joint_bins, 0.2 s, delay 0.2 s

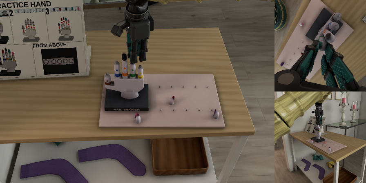R joints 127 22 52 84 -52 -75 -39, 828 -75 225, 1 1 -100, 100 -10 0, 17. Torso joints 483. Camera 156 228 869, 61 -27 -74, -42 -91 -1

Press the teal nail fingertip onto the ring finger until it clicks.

128 128 128 128 128 128 128 0 128
